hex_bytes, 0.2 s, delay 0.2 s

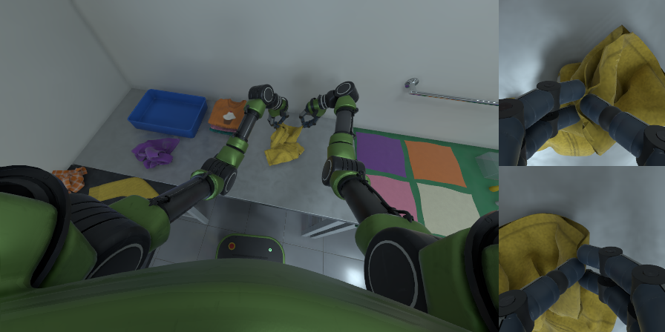R 286 681 605, -14 99 7, 93 15 -32, 0, tips 0 -6 146, 12 5 148, -12 3 148. L 143 658 584, 15 98 9, 92 -18 36, 0, tips 0 7 143, 12 -6 145, -12 -7 145. Base. Head 5 62. Camera 784, 0 89 47, 100 0 0

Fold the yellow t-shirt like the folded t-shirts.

78E8686BC83A8E87E5FFF80080080080080080080080080085B7BA72A79988A91DFFF800800800800800800800800800800800800800800
